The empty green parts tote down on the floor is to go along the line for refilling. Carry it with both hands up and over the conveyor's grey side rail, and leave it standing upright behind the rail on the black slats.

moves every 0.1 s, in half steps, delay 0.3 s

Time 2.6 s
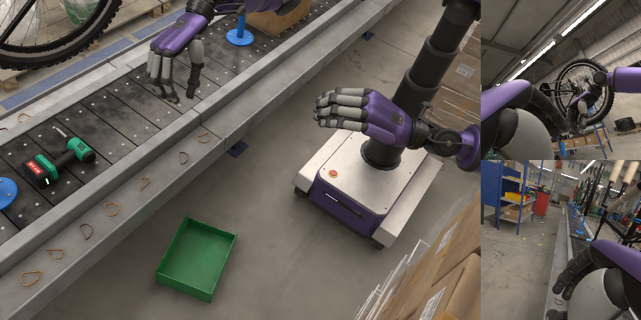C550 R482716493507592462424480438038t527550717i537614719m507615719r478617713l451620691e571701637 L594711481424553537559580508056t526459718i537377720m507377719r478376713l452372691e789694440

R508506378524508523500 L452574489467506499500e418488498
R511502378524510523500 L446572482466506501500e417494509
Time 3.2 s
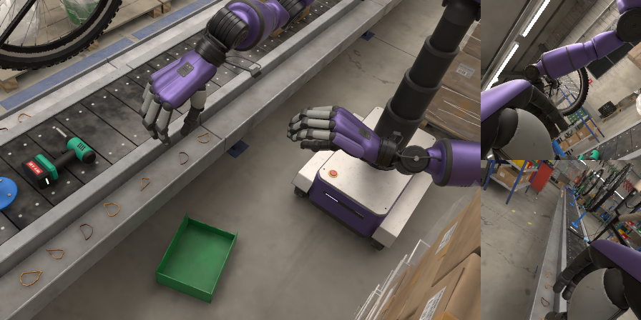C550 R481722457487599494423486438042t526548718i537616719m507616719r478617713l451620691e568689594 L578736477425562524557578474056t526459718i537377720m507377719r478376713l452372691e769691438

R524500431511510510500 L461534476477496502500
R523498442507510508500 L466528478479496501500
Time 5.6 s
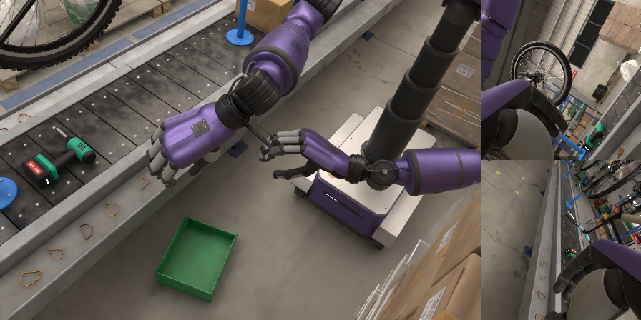C550 R489726425481596520413494451042t526548718i537616719m507616719r478617713l451620691e582652543 L560755464423563502555568451056t526459718i537377720m507377719r478376713l452372691e748694448

R504534505e512496468 L503538504e478540509
R505544507e513500466 L503546504e479544510
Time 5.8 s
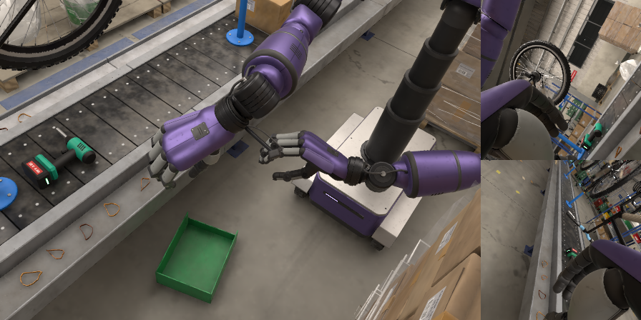C550 R489730426482596520413494451042t526548718i537616719m507616719r478617713l451620691e582656543 L560758464423564502555568451056t526459718i537377720m507377719r478376713l452372691e748697448

R504552506e513500466 L502550501e476546512
R504546505e510500467 L500548500e477544511
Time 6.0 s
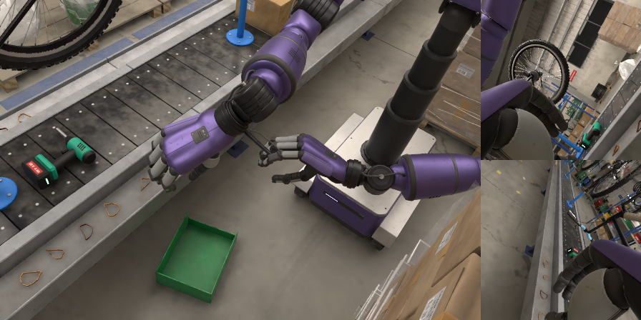C550 R489733425482596520413494451042t526548718i537616719m507616719r478617713l451620691e582660543 L560762464423564502555568451056t526459718i537377720m507377719r478376713l452372691e748700448

R504542505e507502468 L502542501e478544507
R504540505e506506471 L502540501e479544505
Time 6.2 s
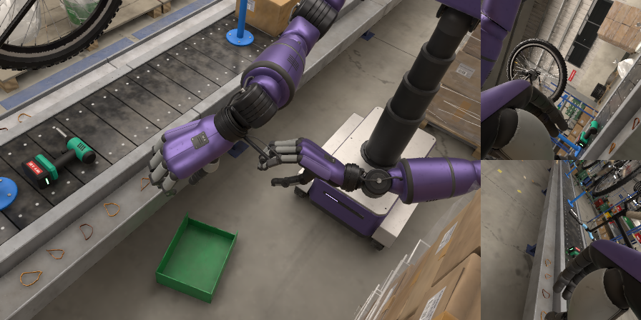C550 R489739425482596520413494451042t526548718i537616719m507616719r478617713l451620691e582665543 L560768464423564502555568451056t526459718i537377720m507377719r478376713l452372691e748705448

R504542506e506506471 L502540501e480542503
R504540506e506506471 L501542503e479542505
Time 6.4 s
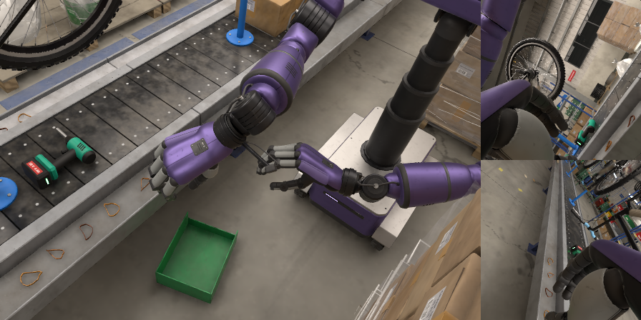C550 R489744425482596520413494451042t526548718i537616719m507616719r478617713l451620691e583670543 L560773464423563502554568451056t526459718i537377720m507377719r478376713l452372691e747710448

R504536506e506504471 L502538501e480540503
R502536505e507504470 L504538502e482542504
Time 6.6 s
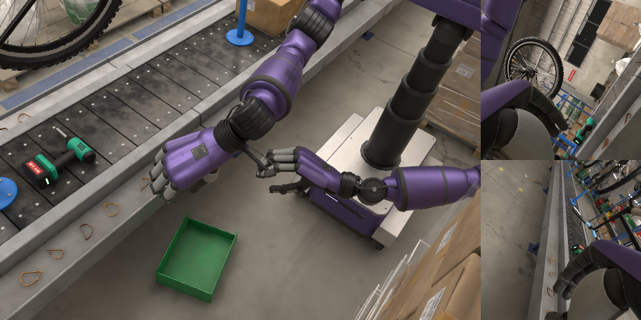C550 R489749425482596520413494451042t526548718i537616719m507616719r478617713l451620691e582676543 L560778464423563502555568451056t526459718i537377720m507377719r478376713l452372691e748715448

R503536504e505504469 L502538501e482542504
R503542504e504506471 L501542503e481544506
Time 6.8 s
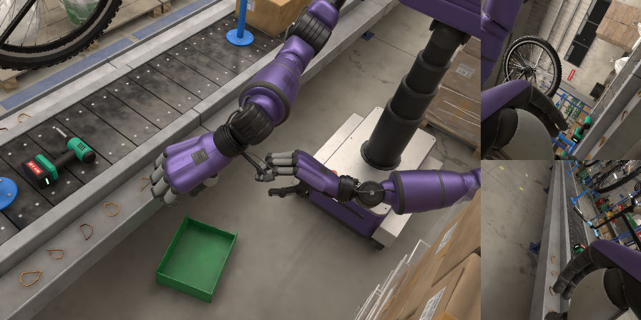C550 R489753425482596520413494451042t526548718i537616719m507616719r478617713l451620691e582682543 L560781464423563502555568451056t526459718i537377720m507377719r478376713l452372691e747719448

R503540504e503510472 L501542503e482544504
R503538504e502510474 L501538503e483544503
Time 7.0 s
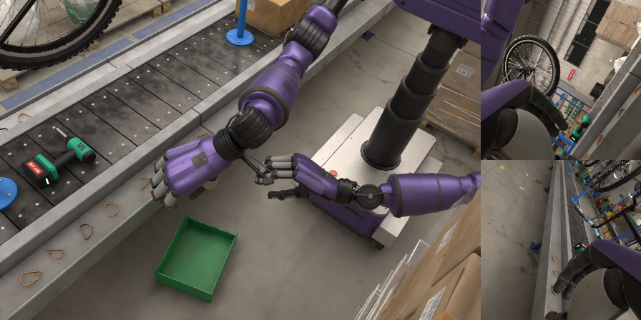C550 R489758426482596520413494451042t526548718i537616719m507616719r478617713l451620691e582687543 L560787464423563502555568451056t526459718i537377720m507377719r478376713l452372691e748724447

R503536504e502512474 L502536501e483542503
R502538505e503510472 L502536501e483542503
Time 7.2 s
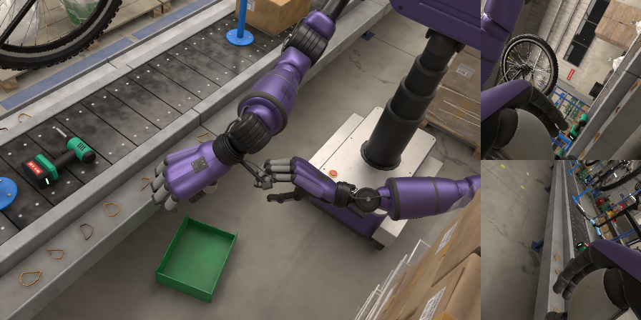C550 R489763426482596520413494451042t526548718i537616719m507616719r478617713l451620691e582693543 L560791464423563502555568451056t526459718i537377720m507377719r478376713l452372691e748729447

R503540504e502512474 L502538501e483542503
R503538504e502514474 L501540503e483544503
